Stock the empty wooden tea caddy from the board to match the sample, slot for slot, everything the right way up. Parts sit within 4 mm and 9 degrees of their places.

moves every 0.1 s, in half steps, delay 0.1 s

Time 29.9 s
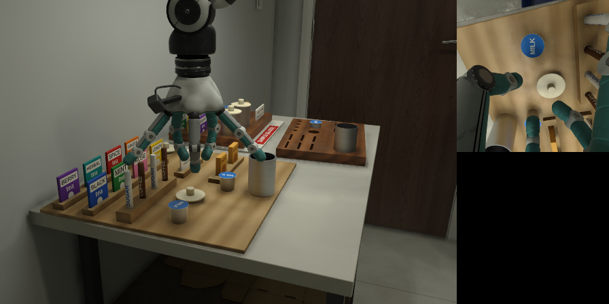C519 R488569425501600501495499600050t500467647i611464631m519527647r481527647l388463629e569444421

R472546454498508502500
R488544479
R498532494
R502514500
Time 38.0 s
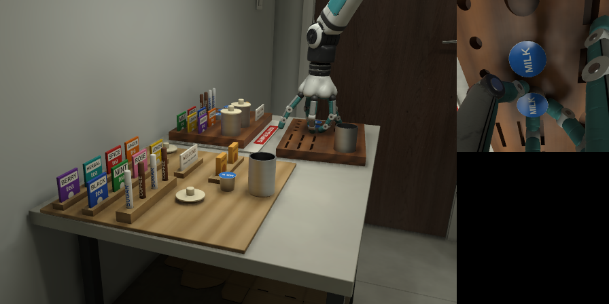C519 R568585548498600500526501403027t500479646i596469643m513518646r487518647l411471645e604450484

hold
Rt500506497
R500500498t500503499i502499499m498498499r502497499
Rt500500501i501500500m500501500r500501500
Rt500499500
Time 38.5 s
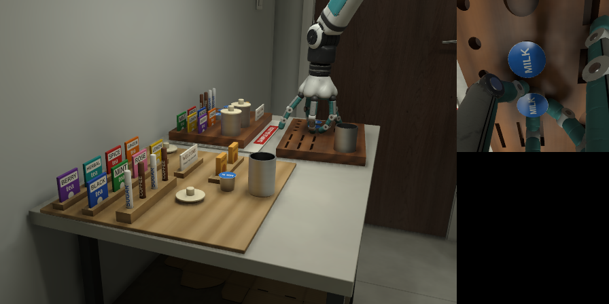C519 R568585548498600500526501403028t500479647i596469643m513518647r487519647l411471645e604450484

R502496498m501501500r499501500
Rt500499499m501501500
R502494500t500498500i503499498m501501500r499501500l497499499
R502478500t500494500i506498496m503504500r497504500l493498497
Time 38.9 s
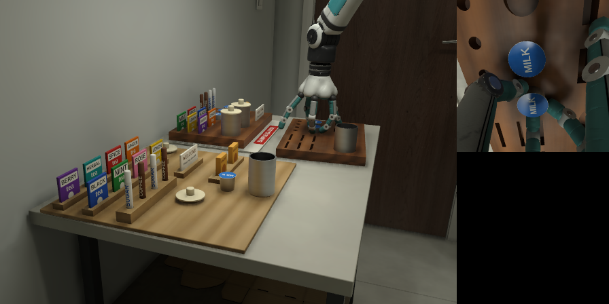C519 R568585548498600500526501403031t500477646i595470644m514519647r486520647l410470645e604450484

R500462498t500493500i512496491m504505500r496505500l487496492
R500470496i510497493m503504500l488496492
Ri512496490r499502500l489497492
R502498500i510497492l488496491
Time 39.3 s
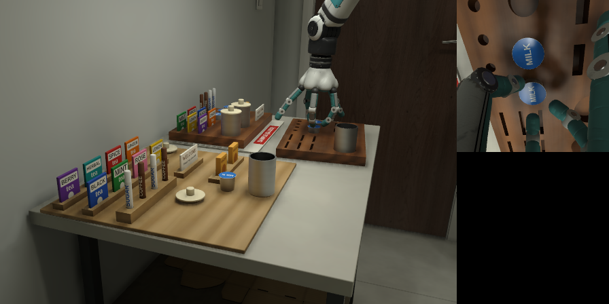C519 R568580548498600500526501403043t500471647i603467637m517524647r482524647l397466637e605447483

R502498500i506498495
Rl493498494
Ri504499496
R496486494t500503500i504499496m498497500r502496500
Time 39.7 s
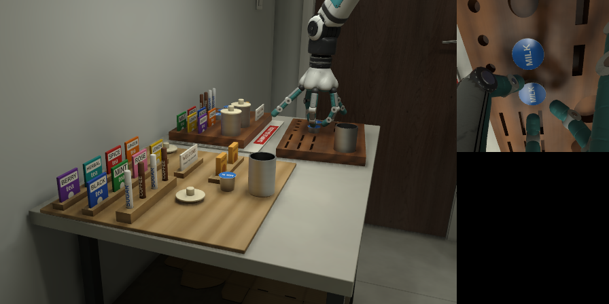C519 R568580548498600500526501403043t500470646i609465633m517524647r483525647l388464630e605447483

R489464489500504500500t500507500m496494500r504493500
R470450474500516500500t500510500m494491500r506491500
R442448452500530500500t500505500i501499499m497495500r504495499
R419458434500546500500t500505500m496495499r504495499
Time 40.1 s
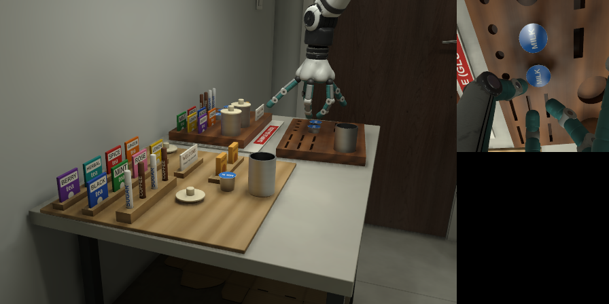C519 R561571542498600500514501401027t500479647i613464629m513517647r487517647l387463629e603441477

R406468425500560500500t500502499i499500501m498498499r502497499l501500501
R406478423500570498500t500505498i495502504m497496498r503495498l504501504
R408486425498576498500t500502500i499500500m499499500r501499500l500499500
R410490428498578500500t500502499i500500501m499498499r501499499l501500500
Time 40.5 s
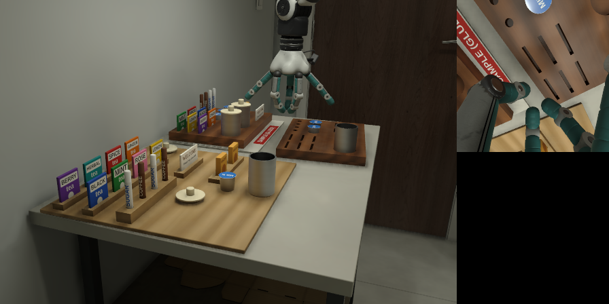C519 R540566526500600501464501407018t500483645i610464632m510514646r490513646l389464631e594439467

R413494430500580502500t500499501i503499497m500500501r499501501l498500498
R415496432500580502500t500501500i501500499m499499500r501499500l499500499
R415498430498582500500t500499501i501500499m500501501r499501501
R411498430498584500500
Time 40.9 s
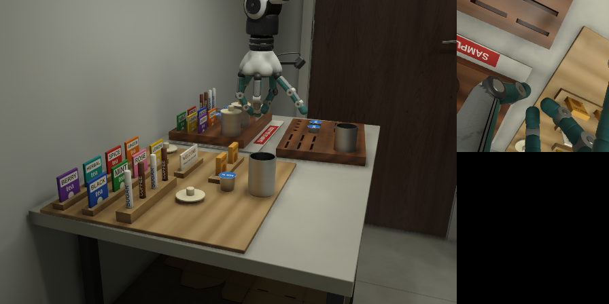C519 R520565511500600501417501444018t500483646i612464630m510514646r490514646l387463629e585441460

R408498429500582502500
R406500425500580502500
R404502425498574502500
R406506425498568502500
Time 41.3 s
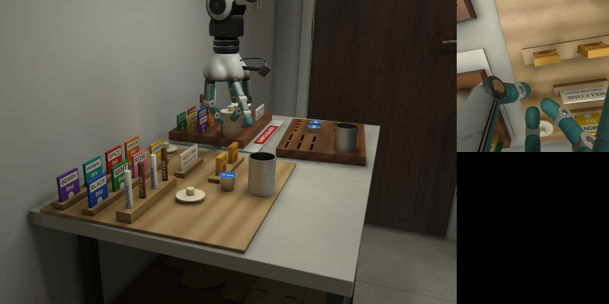C519 R499566494500600501400500501020t500482646i612464629m510515647r489514646l388463629e575448453

R417516434498554502500
R434528447498538502500
R459534467500522500500
R483532485500510500500
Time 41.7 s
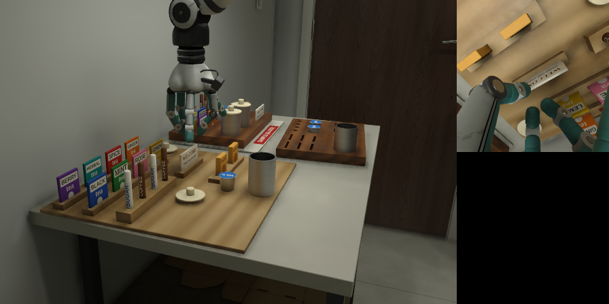C519 R484571482501600500405501531020t500482646i612464629m510515647r489514647l388463629e566458448

R496518496
R502504500
hold
hold
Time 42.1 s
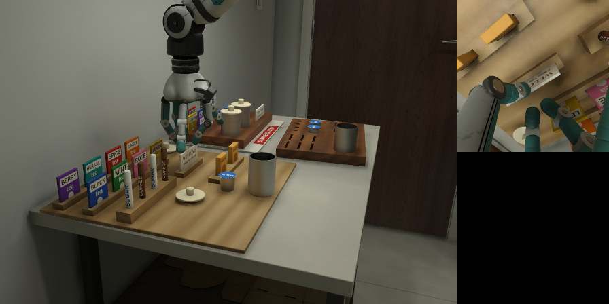C519 R483574482501600500406501533020t500482646i612464629m510515647r489514647l388463629e565460448

hold
hold
R502498504
hold
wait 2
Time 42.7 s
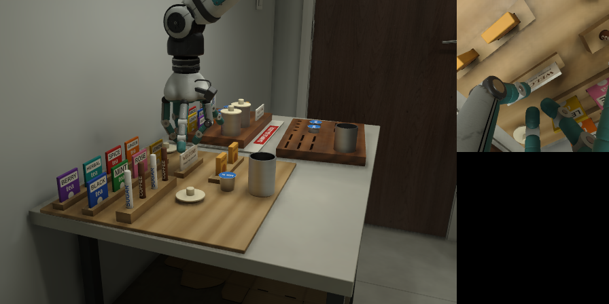C519 R483574482500600500405500533020t500482646i612464629m510515647r489514647l388463629e565460449

R504520500t500503500m498497500r502498500
R504540500t500504500m497496500r503496500
R504536500t500505500m497495500
R502518500500500502500t500505500m497495500r503496500
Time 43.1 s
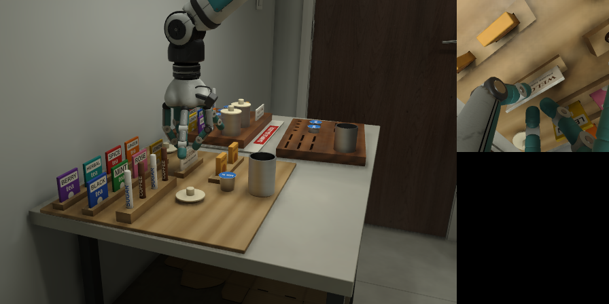C519 R484580482501600500405501533014t500485646i612464629m509512647r491512647l388463629e564464449

R504506500t500504500m497495500r503496500
Rt500505500m497495499r503496500
Rt500505500m495494501r504495499
Rt500505500m495494501r505494501
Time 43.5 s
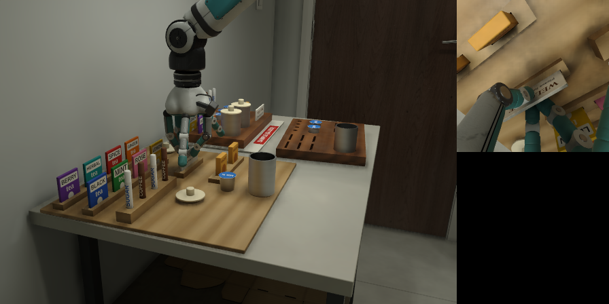C519 R484582482500600500405500533005t500490647i612464629m507508648r493508647l388463629e564464449

Rt500501499m497498498r505495501
R502500500t500504497i500500501m496495494r504496496l501501501
Rt500508495i497501503m494493492r505494493l506502505
Rt500508495i494502505
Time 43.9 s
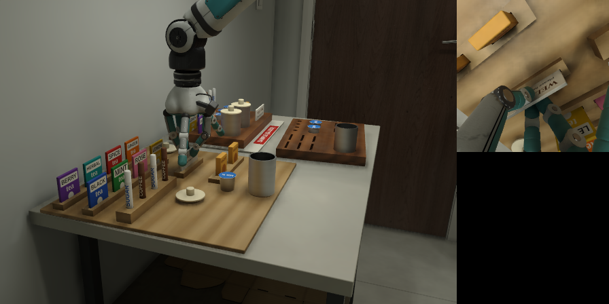C519 R484582482500600500405500533003t500490647i613464629m506507648r494507649l388464630e564464449

Rt500508496i494502505r506494494l506502505
Ri494502505m494493495l506502505
R502494502i494502505l506502505
R502474502i494502505l506502504
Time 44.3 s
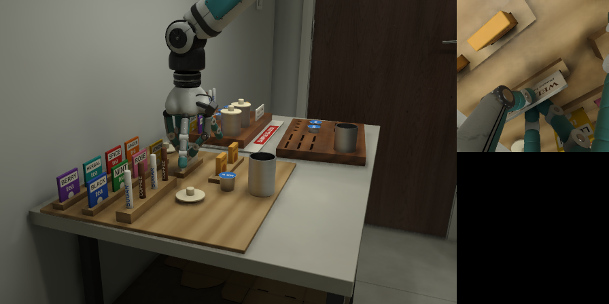C519 R484582482500600500405500533002t500492646i606466635m506507648r493507648l395466636e564464449

R508452505i494502504l506502504
R534438520i493502504l506502504
R559434538i493502504l507502504
R582446552i493502504l507502504
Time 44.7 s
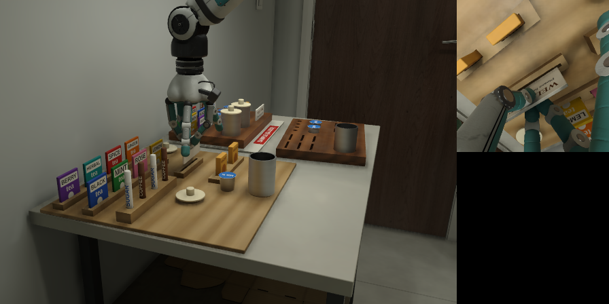C519 R488571485500600500405500533002t500492647i598468640m506507648r493507648l402468641e570453450

R597462561i493502504
R603474565500498498500i494502503l504501502
R605480566
R605486566l503501501
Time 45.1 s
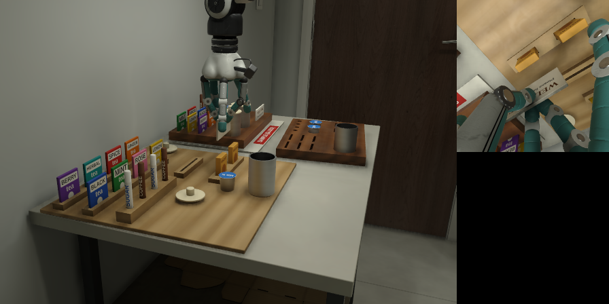C519 R509564498500600500405500532002t500492647i591471644m506507648r493507648l408470644e582441455

R605490566500498500500
R605494564
R605494564500498498500
R603496567500498498500
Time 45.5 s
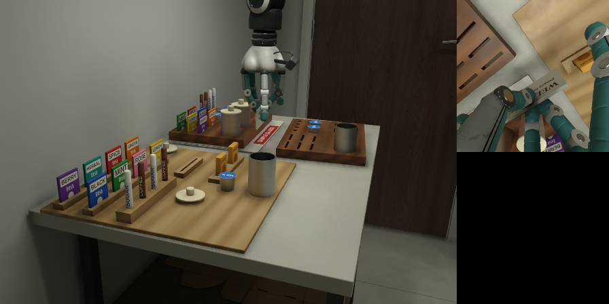C519 R532562513499600500405499531002t500492647i590471645m506507648r493507648l411471645e593434461

R605498566
R605500564500498500500m494492495r506494495
R605500564
R603502565502498498500
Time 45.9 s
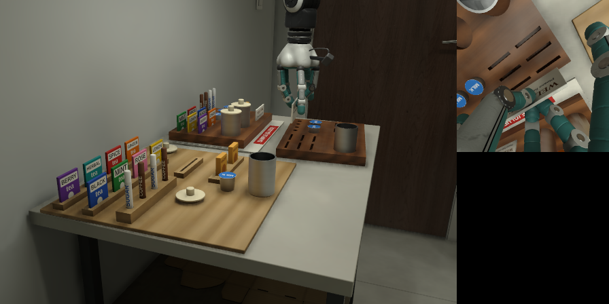C519 R555562527499600499404500529002t500492646i590471645m506507648r494507648l411471645e604432468

R603504565502498498500
R605508564
R603512565500498500500
R601516563
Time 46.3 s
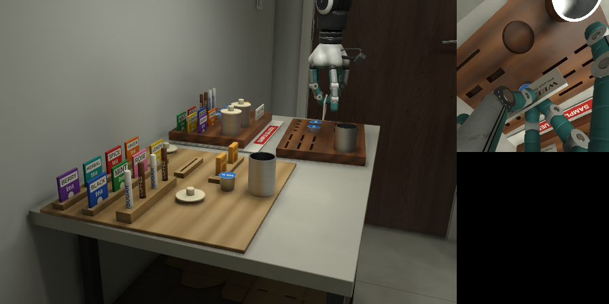C519 R578564542500600500404500528002t500492647i590471645m506507648r494507647l411471645e613434475

R597522559
R584530550
R565536537
R538536521
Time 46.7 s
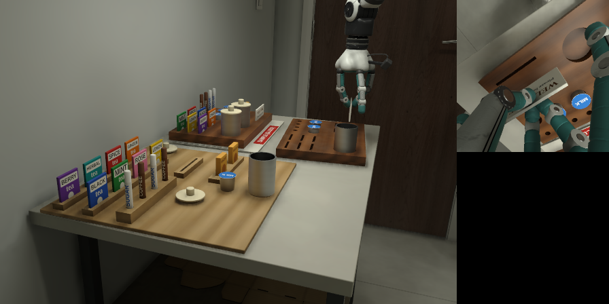C519 R597570554499600499404500527002t500492647i590471645m506507648r494507647l411471645e621440483

R517532507502498500500
R506516502
R502504498r506495496
hold
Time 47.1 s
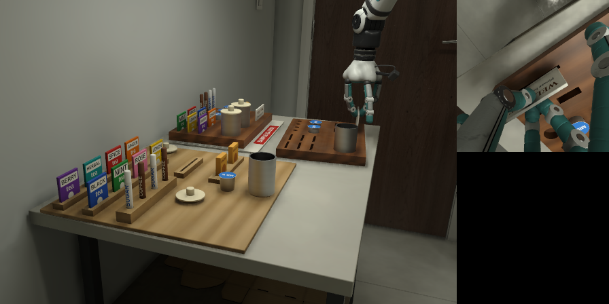C519 R601576557499600500404500526002t500492647i590471645m506507648r494507647l411471645e621442486

Rr506493495
hold
hold
R500496496
R500496494
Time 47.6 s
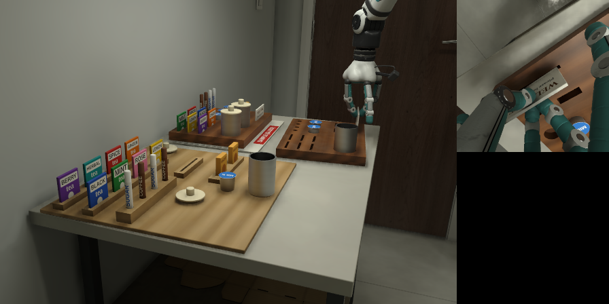C519 R601576557500600500404500526002t500492647i590471645m506507648r494507648l411471645e621442486

hold
hold
hold
R500500498498502500500
R498502498496504500500
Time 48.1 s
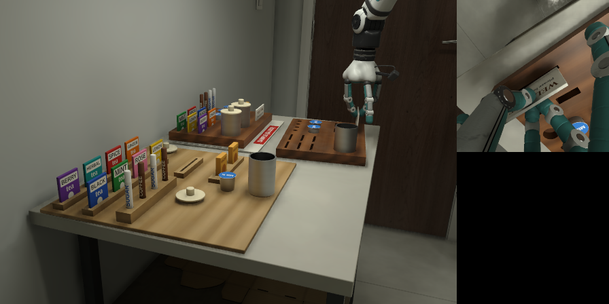C519 R601576556500600499404500527002t500492647i590471645m506507648r494507648l411471645e621442486

R498506498496504500500
R500508498
R502508498
R502508498
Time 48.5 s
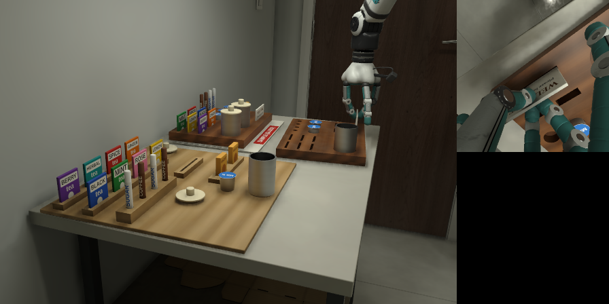C519 R600578556500600497404500529002t500492647i590471645m506507648r494507648l411471645e621444487

R502508498
R502508498
R500508498m494491494r507494495
R500510498
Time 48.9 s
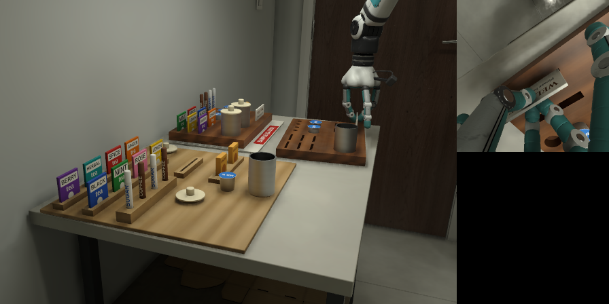C519 R600580556499600497404500529002t500492647i590471645m506507648r494508648l411471645e620446488

hold
R502502496r506493496
hold
hold
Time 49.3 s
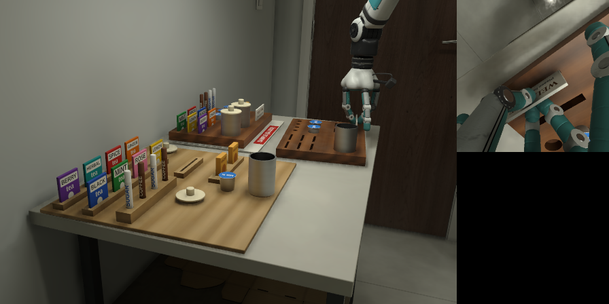C519 R600581556499600497404500529002t500492647i590471645m506507648r494507648l411471645e620446489

Rt500506497m494492495
Rt500503499m497496498r503497498
R502500498t500500499m500501500r500501500
Rt500500499
R502498498t500499500m500501500r499501500
Rt500499500m500501499
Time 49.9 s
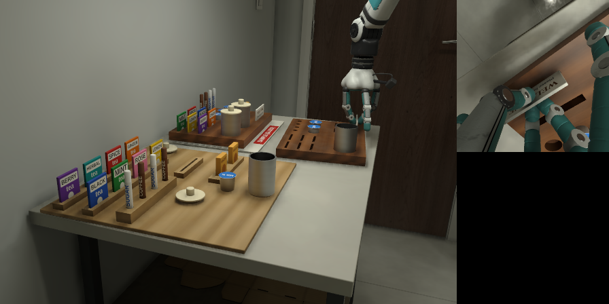C519 R600581556499600497404500529005t500490647i590471645m507508649r493509648l411471645e620446489

Rt500498500m501501499r499501499
Rt500494499i503499499m503504499r497504499l497499499
Rt500492500i512496493m504506499r497506499l488496493
Rt500495500i516495491m503505499r497505499l487496492
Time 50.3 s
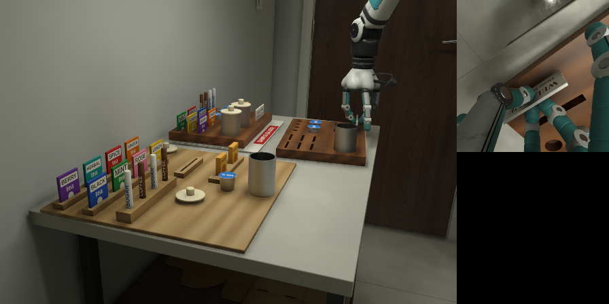C519 R600581556499600497404500529010t500487646i591470644m509510647r491510647l409470644e620446489

Ri515495490m501503500r499503500l487496492
Ri512496491m500501500r500501500l489496492
Ri505498496l491497494
Ri507498494l492497493
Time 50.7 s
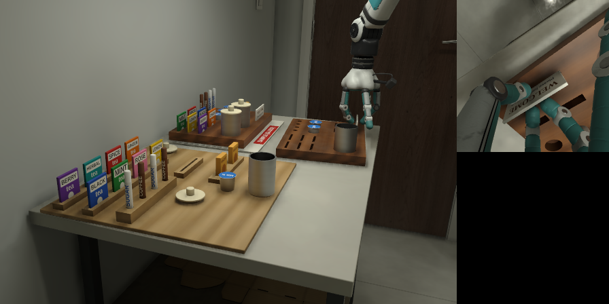C519 R600581556499600497404500529018t500483647i607465634m510514647r490514647l394466635e620446489

Ri504499496
Ri503499497
hold
Ri503499497l498500498
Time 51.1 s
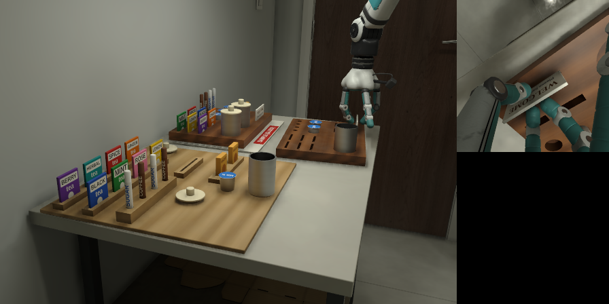C519 R600581556499600497404500529018t500483647i610464631m510514647r490514647l391464633e620446489

hold
Rl498500498
Rl498499498
Rl497499497
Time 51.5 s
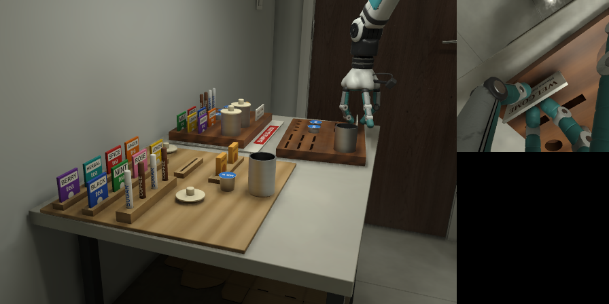C519 R600581556499600497404500529018t500483647i611464631m510514647r490514647l393466635e620446489

hold
hold
hold
hold
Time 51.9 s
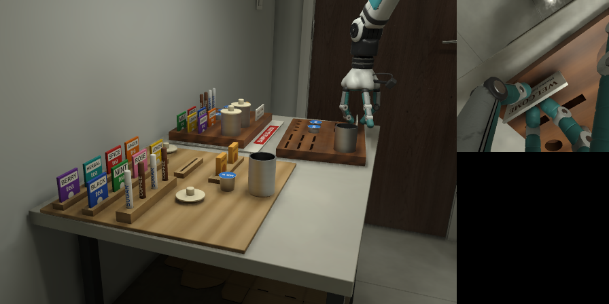C519 R600581556499600497404500529018t500483647i611464631m510514647r490514647l394466636e620446489

hold
hold
R500474498t500498500m501502500r499502500
R496450494t500495500m503504500r497504500
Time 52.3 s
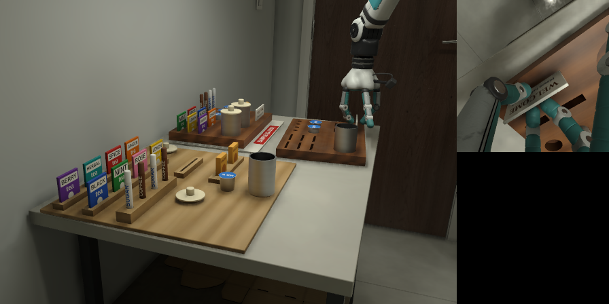C519 R600581556500600497404500529018t500483647i611464631m510514647r490514647l394466636e621445488

R472440472
R446444450m502503500
R425456431
R414470422500502500500
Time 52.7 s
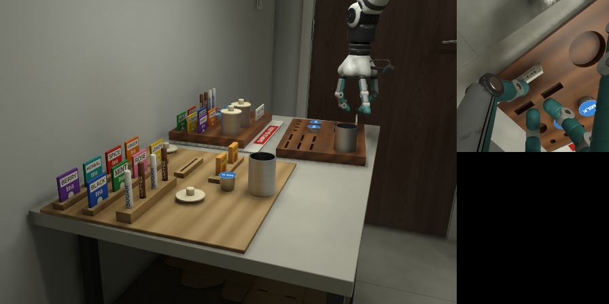C519 R592569549499600498404500529027t500478647i611464631m513518647r487518647l394466636e617436479

R410482418
R408488417
R408490417
R408492417500502500500
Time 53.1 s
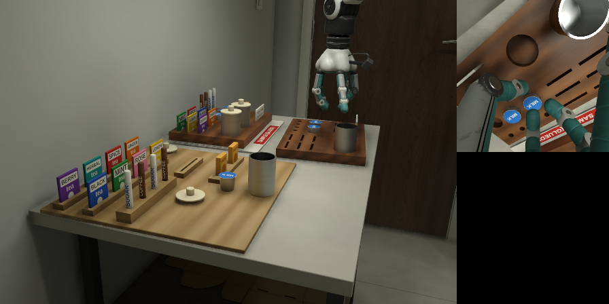C519 R571566531500600498405500530028t500478647i611464631m513518647r487518647l394466636e608431469

R410496416
R410496418500502502500
R410498418
R408498419
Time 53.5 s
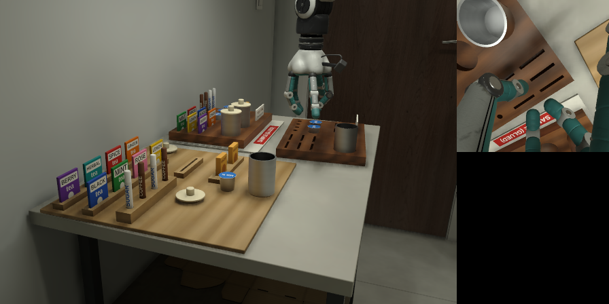C519 R551565513500600499405500531028t500478647i611464631m513518647r487518647l394466636e599430460

R408500419502502500500
R408502419
R408504419
R410506418
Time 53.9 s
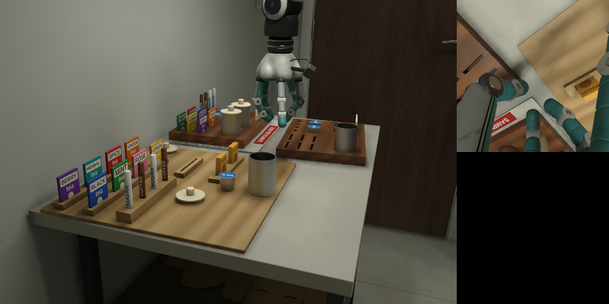C519 R530565495501600500405500532028t500478647i611464631m513518647r487518647l394466636e589432452

R410508418
R414512422500502502500
R425516433
R440520446
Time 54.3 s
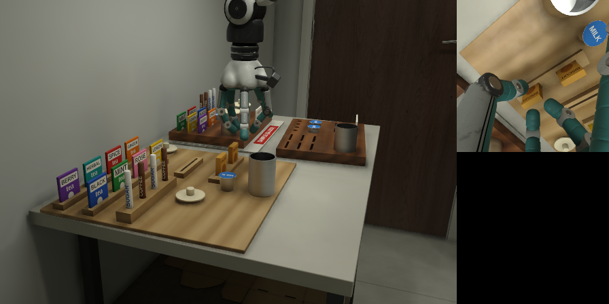C519 R510568478500600501406500533028t500478647i611464631m513518647r487518647l394466636e578438445

R461524465
R481524481
R496514494
R502504500
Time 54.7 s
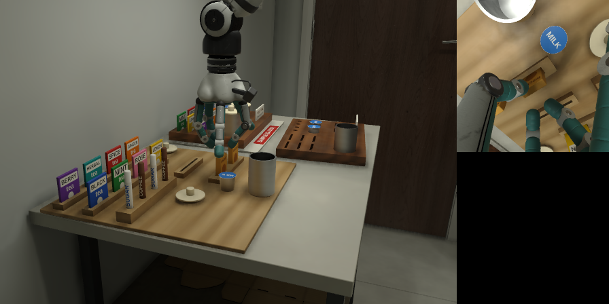C519 R502573471500600500406500533028t500478647i611464631m513518647r487518647l394466636e574443443

hold
R502498502
hold
hold
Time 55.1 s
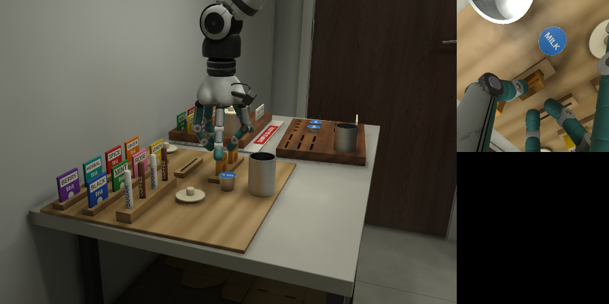C519 R502574471500600500406500533028t500478647i611464631m513518647r487518647l394466636e574443443

hold
hold
hold
hold
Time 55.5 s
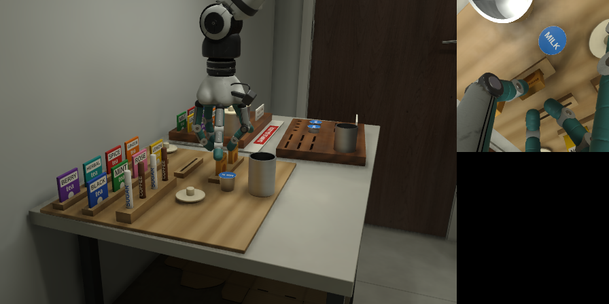C519 R502574471500600500406500533028t500478647i611464631m513518647r487518647l394466636e574443443

hold
R502520502t500503500i501499498m498497500r502496500l493498493
R502538502t500505500m497496500r503495500
R502536500t500505500m497496500r503495500
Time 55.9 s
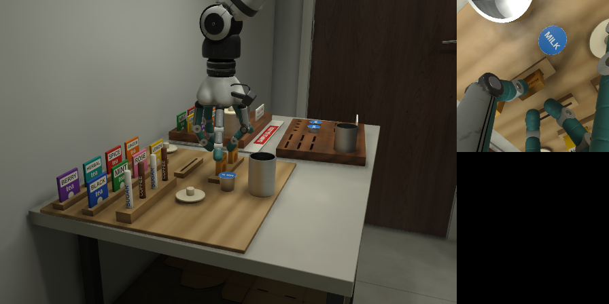C519 R502577471500600500406500533026t500479647i611464631m513517647r488517647l393465635e572446444

R502518500t500505500m497495500r504495499
R504506500t500505500m497495500r504495499
Rt500505500i504499496m496495500r504495500
R502498502t500505500m496495500r503496500
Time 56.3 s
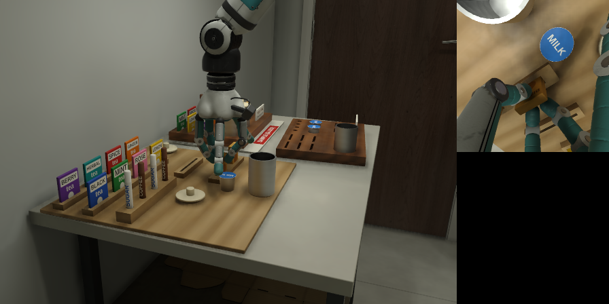C519 R502581471500600500406500533013t500485647i609464633m509512647r492511647l392465633e571447444

Rt500502499m498498499r501499499
Rt500505497i503499498m497496497r502496497l497499497
Rt500507495i499501501m497494495r503494495l501500501
Ri496502504l504501503
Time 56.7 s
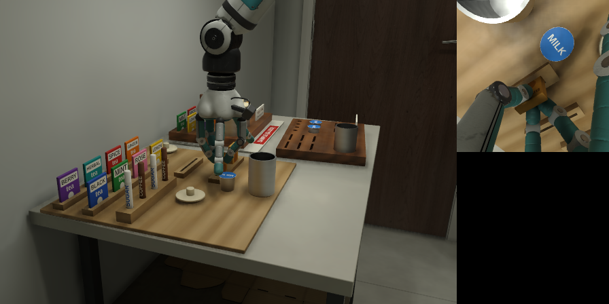C519 R502581471500600500406500533010t500486647i609464632m508511647r493511647l392465634e571447444

Rt500508496i494502505m497494497r504494497l505502504
Ri494502505r503494497l505502504
Ri494502504l506502504
hold
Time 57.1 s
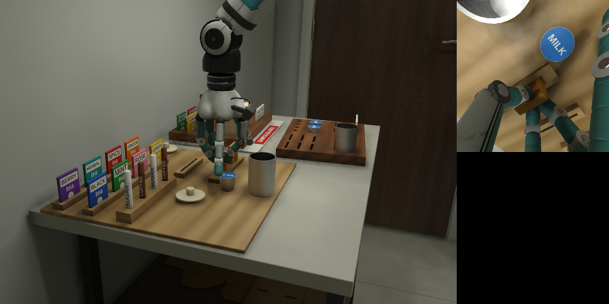C519 R502581471500600500406500533010t500487647i603467638m508510647r493510647l397467638e571447444

hold
R502498502i495501503l504501503
R502498504i494502504l505501503
hold
